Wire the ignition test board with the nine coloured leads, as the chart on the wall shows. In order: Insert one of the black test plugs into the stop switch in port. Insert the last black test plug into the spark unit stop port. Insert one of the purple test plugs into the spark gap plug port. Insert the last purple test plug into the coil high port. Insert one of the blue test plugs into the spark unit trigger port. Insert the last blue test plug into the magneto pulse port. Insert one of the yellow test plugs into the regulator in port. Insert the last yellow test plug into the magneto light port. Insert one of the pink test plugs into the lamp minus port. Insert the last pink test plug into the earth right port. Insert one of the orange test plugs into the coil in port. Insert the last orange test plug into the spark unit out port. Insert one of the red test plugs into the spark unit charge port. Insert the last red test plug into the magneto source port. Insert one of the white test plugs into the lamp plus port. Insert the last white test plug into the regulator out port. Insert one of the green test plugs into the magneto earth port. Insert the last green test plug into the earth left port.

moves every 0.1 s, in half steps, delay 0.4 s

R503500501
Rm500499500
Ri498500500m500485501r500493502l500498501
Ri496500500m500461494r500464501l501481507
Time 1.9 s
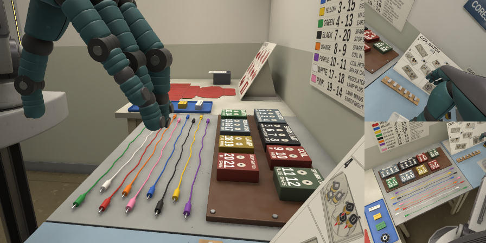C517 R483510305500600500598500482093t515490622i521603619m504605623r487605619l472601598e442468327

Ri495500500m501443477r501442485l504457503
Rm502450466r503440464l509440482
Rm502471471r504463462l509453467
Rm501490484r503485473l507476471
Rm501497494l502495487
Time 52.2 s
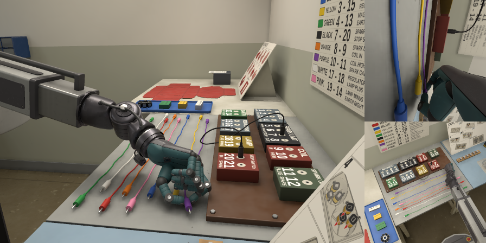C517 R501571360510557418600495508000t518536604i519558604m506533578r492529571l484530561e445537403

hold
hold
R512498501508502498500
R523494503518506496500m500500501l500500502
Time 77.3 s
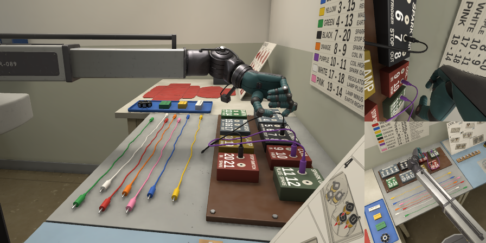C517 R554542406502549413600501503006t518530604i518566605m506536586r492531578l482532570e501516444

R455518584539504498500
R456522586540504497500
R458526585541504499500
R458528585539504500500
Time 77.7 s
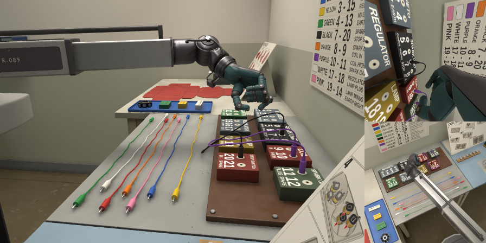C517 R544544425501570429600498500006t518530604i518566605m506536586r492531578l482532570e492509453

R457528584539502498500
R455528584539502498500
R456528586539504500500
R458528585541504499500
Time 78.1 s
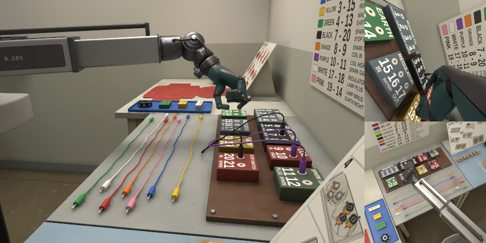C517 R534550445501588452600497497006t518530604i518566605m506536586r492531578l482532570e482507461

R458528585541502499500
R455528584540502497500
R455528584539504498500
R457526584539504500500
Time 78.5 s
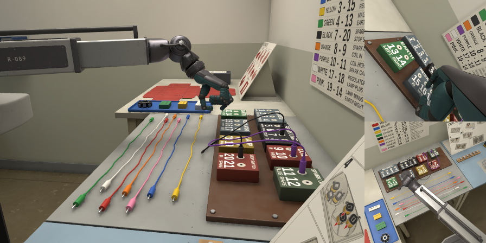C517 R524556465502597478600497495006t518530604i518566605m506536586r492531578l482532570e472509467

R459526583539504500500
R460524580537502499500
R464522569534502498500
R469518558528502498500
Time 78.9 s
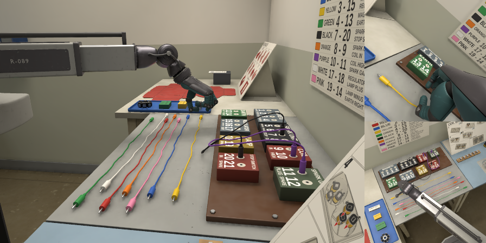C517 R514562485503600506600497492006t518530604i518566605m506536586r492531578l482532570e461513472

R476516544522502499500
R487510528515502500500
hold
hold
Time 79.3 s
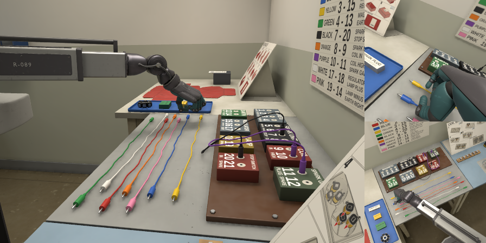C517 R505567502505595531599498489006t518530604i518566605m506536586r492531578l482532570e452519477

R501500497
hold
hold
hold
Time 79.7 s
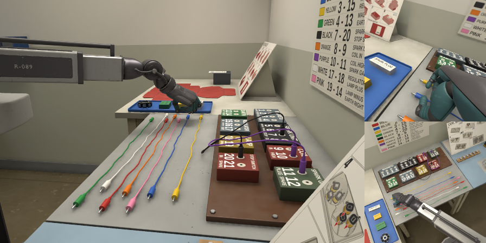C517 R502569508505592539599499488006t518530604i518566605m506536586r492531578l482532570e448523479

R503500497
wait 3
R501520497500500504500
R503538497498500510500
R503538497
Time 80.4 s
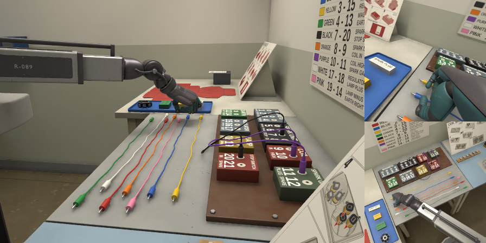C517 R503569508505592539599499488006t518530604i518566605m506536586r492531578l482532570e449523479

R501532497500500504500
R499520498
Rt500501500i500499501
Rt500504500i500497501
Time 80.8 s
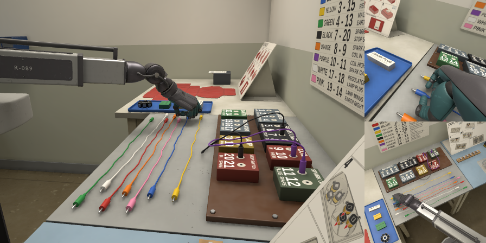C517 R503574508501593538599503488006t518530604i518566605m506536586r492531578l482532570e450525479

hold
Rt500504500i500497501
Rt499503501i500497501
Ri500497501
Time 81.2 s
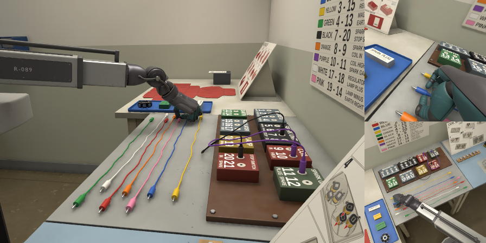C517 R503576507501593538599504488005t518531604i519564603m506536586r492531578l482532570e451528479

Ri500499501
Rt499501499i500499500r500500499
Rt499504498i500497498m500498496r500499496l501500497
Rt500506497i501494497l502499496
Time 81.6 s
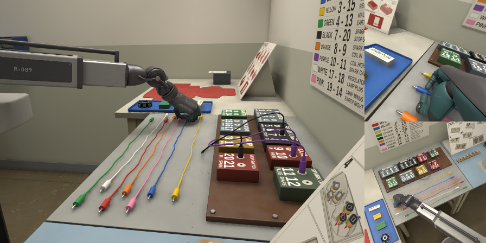C517 R503576507500593538599504488000t519535603i519559603m506536586r492531578l482532570e451528479

Ri501495498m500498496r500499496
R502498499t499506498i501493498m501498496r500499496l502500496
R502490499t499506498m501499496r500499496l501500496
R502482499i501493497m500499496r500499496l501499496
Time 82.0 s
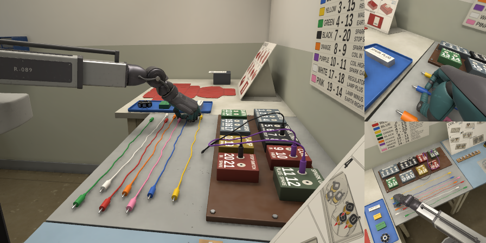C517 R503577507500593538599504488000t519536602i519558602m506535584r492531576l482532568e451528479

R499476498t500504497i501495497m500499496r500499496l501499496
R501474497t500501498i500497498m500499496r500499496
R501474497m500499496r500499496
R501484497i501497498m500500497r500500497l500501499
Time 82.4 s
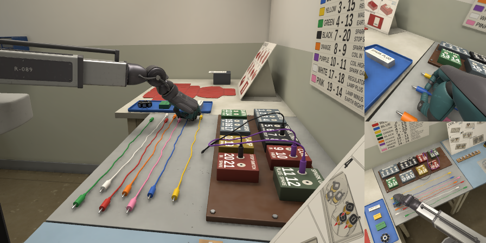C517 R503575508500593538599505488000t518537604i519558603m507534579r492529572l483531563e451527479

Rl500501500
hold
hold
hold
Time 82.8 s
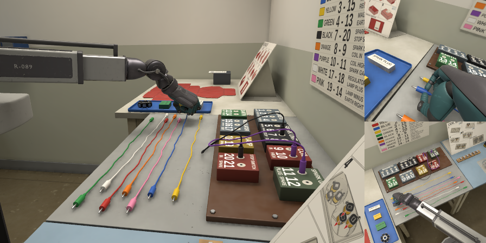C517 R503570507500593538599504488000t518536603i519558604m507532575r492528568l484530559e451523479

R512494479491498500500
R523488459482498499500
R534482440476496500500t500502499i500496498r500501498
R539480427471496500500m500500499
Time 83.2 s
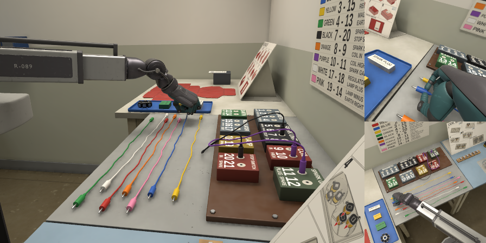C517 R503570507500593538599504488000t518536603i519558603m507533573r492529567l483531559e451522479

R544480418467496500500r500500497
R547478415464494499500t500503498i501495497m500500498l501500500
R549478414462494498500t500504497i501494497m500500498r499500497l500500499
R547478415462494498500t500505497i501493496
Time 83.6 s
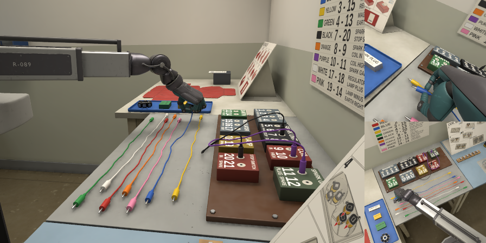C517 R508567497500597524599503490000t518536604i519558603m507533573r492529567l483531559e455519476

R545478416464496499500t501506497
R544478418464496499500t501507496i502492496m500500499r500500498
R541482426467496500500l501500500
R535486438473496499500t501509495i502491495
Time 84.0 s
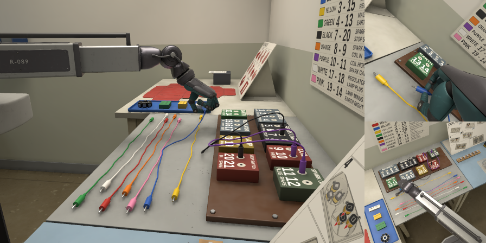C517 R518563478501600498600499494000t518537604i519558603m507533571r492529565l483531557e465514471

R528490450478496499500
R520494462484498499500
R511498480490500498500
R503500492t500506496i499494496m500500499
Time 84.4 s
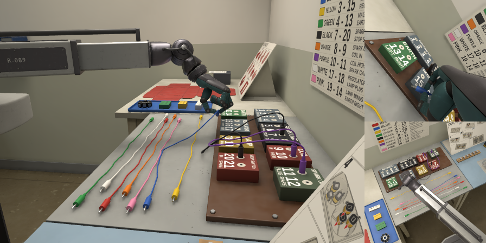C517 R528558461501597474600498498000t519537604i520557603m507533570r492529564l483531557e473511466

Rt500504498i499496498
Rm500500501l501500501
Ri501496498m500500502l501500502
Rt500504497r500501499
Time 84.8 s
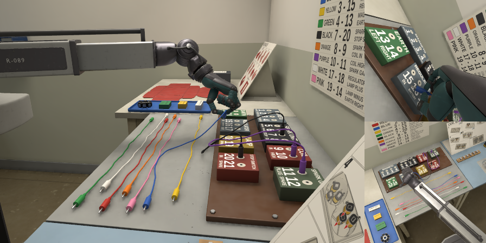C517 R531557454503593465600497499000t519537604i521557603m507533570r492529564l483531557e477511463

B500508500
B501522500
B502536501
B503547501
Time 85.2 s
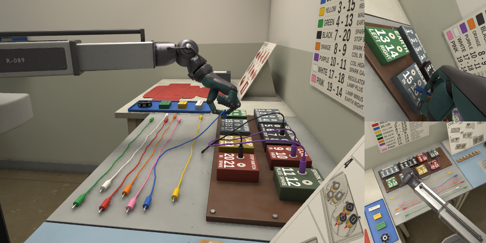C517 R531557454503593464600496499000t518537604i519558604m507533571r492529564l483531557e477511464

B503552500
R502500499 B503552500
B503548501
B502539501
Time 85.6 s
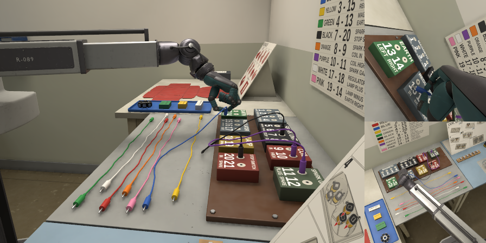C517 R533557463503594465600496499000t518537604i519558604m507533572r492529565l483531557e479511472

B501527500
B501512500
hold
hold
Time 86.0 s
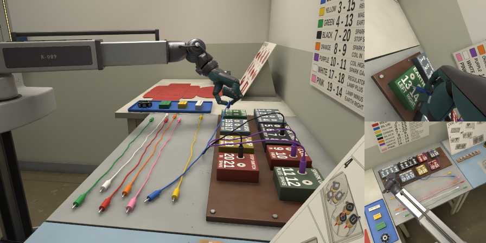C517 R539557487503593464600497499000t518537604i519558604m507533572r492529565l483531557e485511494

hold
hold
hold
hold
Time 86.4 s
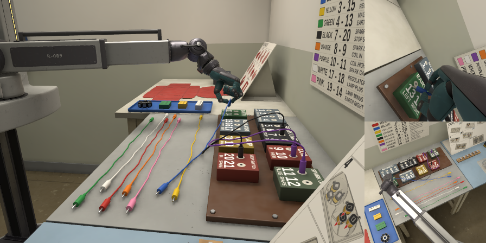C517 R541557491503593465600496499000t518537604i519558604m507533572r492529565l483531557e486511500

R512496477491498500500
R525492453482498499500
R536490435473496499500
R543488421467494500500t501505497i501495497
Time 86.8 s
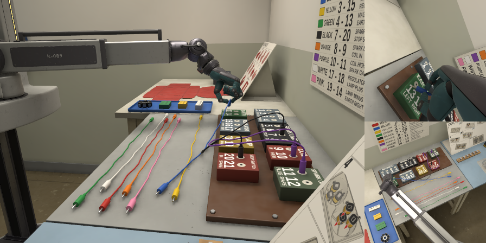C517 R541557492503593464600496499000t518537604i519558604m507533572r492529565l483531557e487511501

R547488410462494500500t501506497i501494497m500500499
R548486408462496498500t501507496i501493496r499500498
R548484408462496498500i501492495l501500500
R546484408461494500500t501509495m500500499
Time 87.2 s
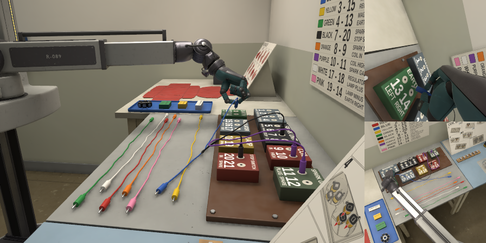C517 R547555481505587451600496502000t518537604i519558604m507533572r492529565l483531557e491511498

R546484408460494499500i502492495
R545488411462494498500r500500498
R540494420467496500500l500500501
R533502437473496499500
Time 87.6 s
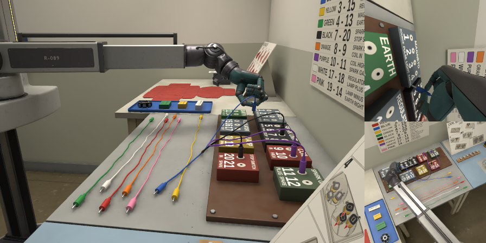C517 R557551461507570429600497507000t519537604i519557603m507533571r492529565l483531557e500514490

R519518460484498499500
R508530483493498499500
R502520495t501508495i500493496l501500500
Rt501505497i500495498m500500499
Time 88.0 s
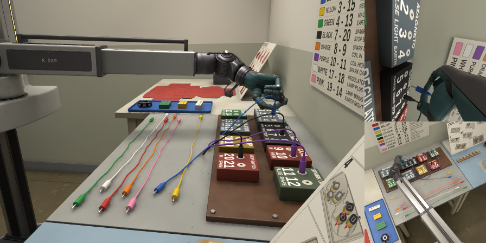C517 R567549443510549413599499511000t519537604i520557603m507533570r492529564l483531557e509520480

Rt500504497i500496498m500500501l501500501
Rr499500500
Rt500504498m500500502l501500502
hold
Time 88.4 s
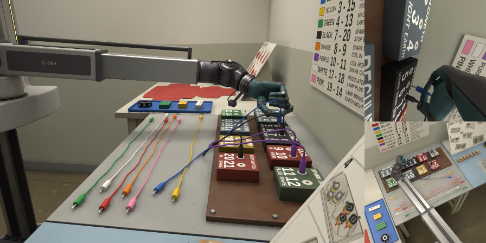C517 R569553439511544411599499512000t519537604i519557603m507533570r492529564l483531557e511526477

hold
R500500500
hold
hold
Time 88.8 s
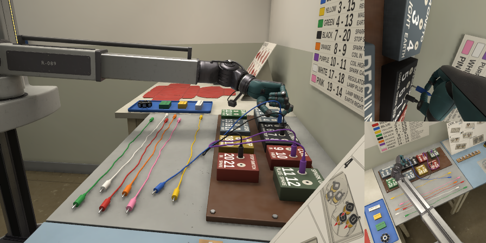C517 R569553439511544411599499512000t519537604i519558604m507533571r492529565l483531557e511526477

hold
R501500497497500503500
R501502497494500505500
R502504499492500506500
R502504499494500507500
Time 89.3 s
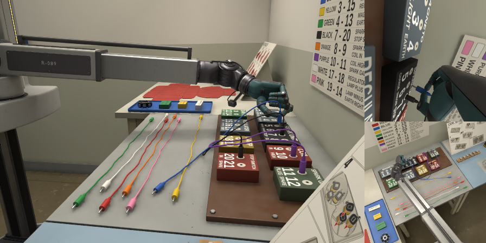C517 R569553439511544411599499512000t519537604i519558604m507533572r492529565l483531558e511526477

R501508497497500503500
R499510498
R499510498
R499508498
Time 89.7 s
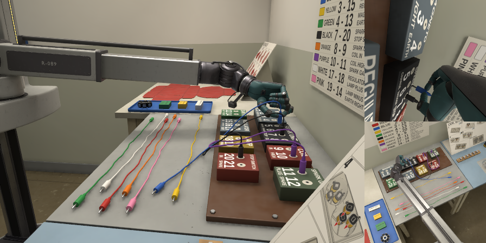C517 R569553439510541409599503512000t519537604i519558604m507533572r492529565l483531558e512527478

R501506497
hold
hold
R499500498
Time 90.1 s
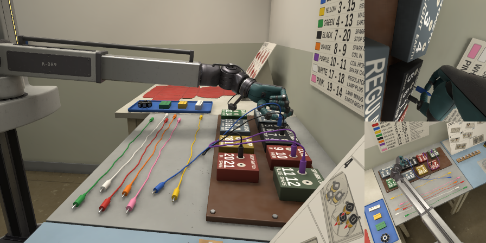C517 R569555439509540409599504512000t519537604i519558604m507533572r492529565l483531558e512529478

Rt500505497i501495497m500500501l501500502
R502500499501500502500t501508495i502492495
R504500498502500504500t500510494i502490494m499500500l501500501
R502504499m500500499r500500498l501500500
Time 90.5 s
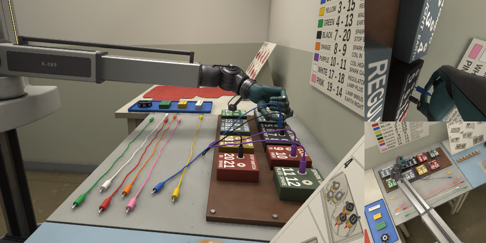C517 R569556439509540409599504512000t519537604i519558604m507533572r492529565l483531558e512529478

R499508498m500500498
R499510498t501511494i502490494l501500499
R501510497t502514492i502488492
Rt503516490i503486491
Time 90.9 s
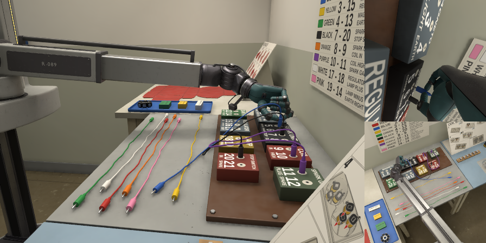C517 R570556439509541409599506512000t519537604i519557603m507533572r492529565l483530558e513529478

Rt503518488i502485489
Rt504519486i503483487
Rt504521484i504483487
R499504498m500500499
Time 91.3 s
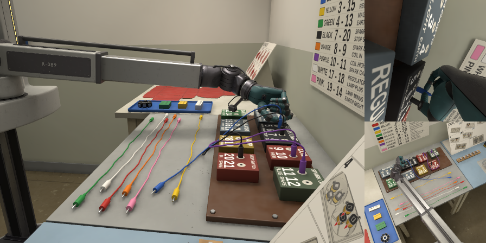C517 R570557439509541409599506512000t518537604i521556603m507533571r492529564l483530557e513530479

R499508498503500497500
R498514496504500494500
R500518496
R500520496502500499500
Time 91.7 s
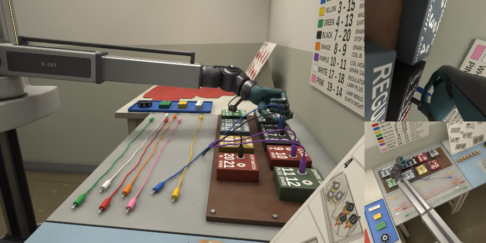C517 R569557439509541409599506512000t518537604i519556603m507532570r492529564l483530557e513530478

R500520496
hold
hold
R500516496
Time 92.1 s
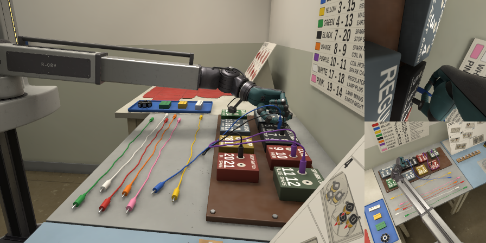C517 R569558439510542410599502512000t517538604i519556603m507533570r492529564l483530557e512531478

R500520496
Rt504520485i505482486
hold
hold
R500512496t504518487i504483487
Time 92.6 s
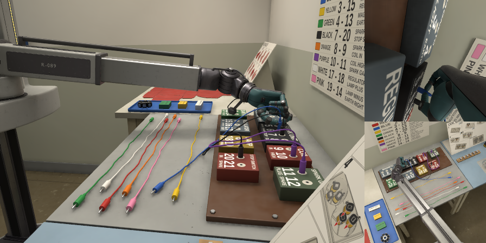C517 R569559439510542410599502512000t517538604i519556603m507533570r492529564l483530557e512532478

R498506496t505516489i504484489
R498498496t504515490i503485490
R498492496i503486490
Rt503514491i503487491
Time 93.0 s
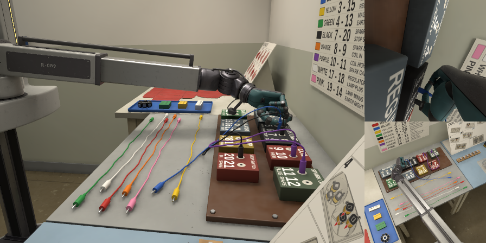C517 R569560439510542410599502512000t515538604i519557603m507533570r492529564l483530557e512533478

hold
R497496499t502513491
Ri503488492
Rt501510493i502491494
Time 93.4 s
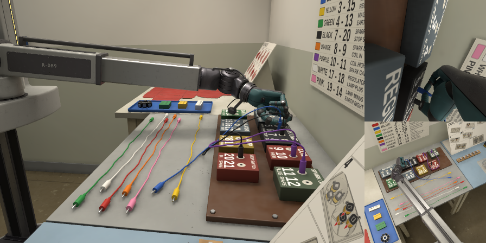C517 R569559439510543410599503512000t517538604i520557603m507533570r492529564l483530557e512532478

R499498498t500504498i501497498l500501500
R499500498t500499500i500501500r500500501l500500501
Rr500500501l500499500
Rt500499500r500499500l501500500
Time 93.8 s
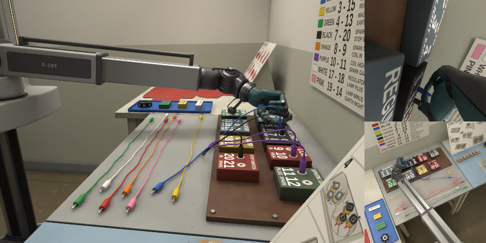C517 R569559439510542410599503512000t517538604i519557603m507532570r492529564l483530557e512531478

Rt500499500i500501500r500500499
Rt500496500i499503501
Rt500493501i498507502m500500504r500500503l500500504
Rt500495500i498508502m500500507r499501506l500501509
Ri499505500m500502511l500500506
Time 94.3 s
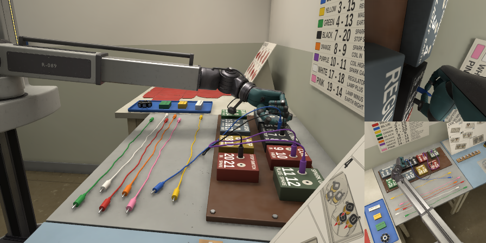C517 R569559439510542410599503512000t517536605i519558604m507532570r492528565l483530557e512532478

R499496498i500501500m500501506r499503506l500500506
R501474497t500500499r500502505l500501507
R501448497i500499500m499501503r500501503
R496428495r500500502l500502504
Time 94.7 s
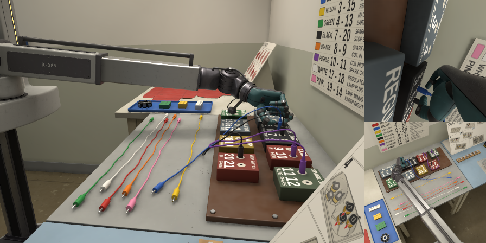C517 R569559439510542410599503512004t517530605i518566606m507532575r492529569l482531562e512532478

R486420489500504500500m500501503r500500502l500501502
R464438470502508499500m500501503l500501502
R441466452504512498500m500501503r500500501
R422490441504516498500m500501503
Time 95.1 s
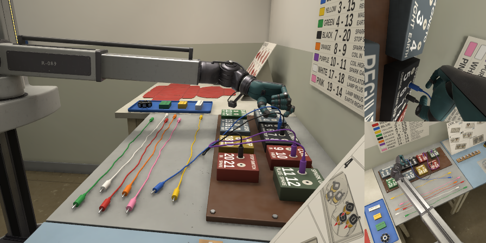C517 R569551439510542410599503512005t517530604i518566605m506534581r492531575l482531568e512527478

R416504437504518498500m500501503
R413512434504518498500m500501502
R411516435504518498500
R411518435503518501500
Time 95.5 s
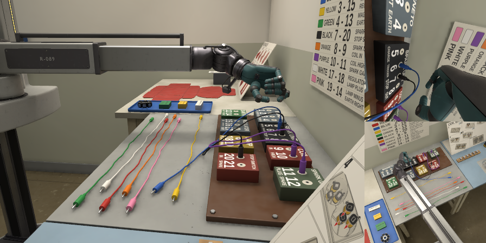C517 R559540432504544410600502505005t517530604i518566605m506535584r492531578l481532570e506515474

R414518436503518501500
R414516436504518500500
R414514438504518498500
R414516436504518498500
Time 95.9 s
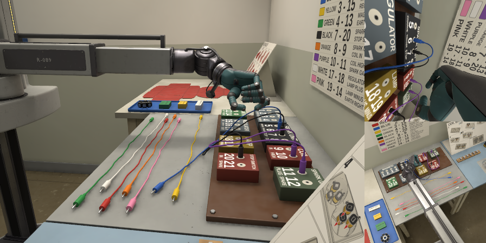C517 R540543418493547412600500493006t517530604i518566605m507536586r492531578l481532570e491516464

R414516436504518500500
R414518436504518500500
R416520437504518500500
R420530440504518498500
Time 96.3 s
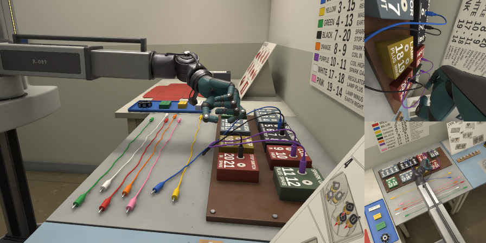C517 R520547404483549415598500480006t517530604i518566605m507536586r492531578l481532570e478518455

R427542446502516499500
R440552455503512501500
R453556464503510501500
R465548472502508499500
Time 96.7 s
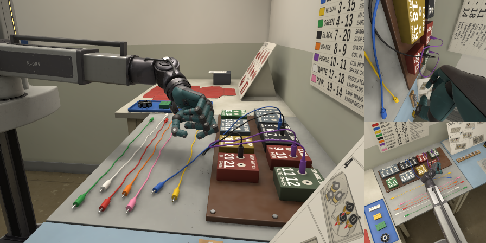C517 R501551390472552419595500467006t517530604i518566605m507536586r492531578l481532570e465520444

R476536480502506499500
R487520491
R498506496
hold
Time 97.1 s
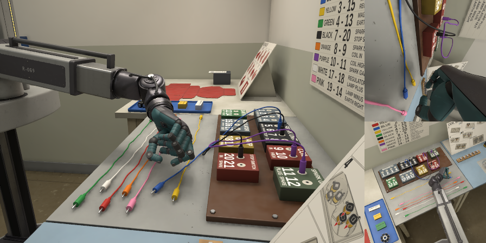C517 R488562380466554423591500459006t517530604i518566605m507536586r492531578l481532570e456528437

hold
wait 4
R503500501
hold
hold
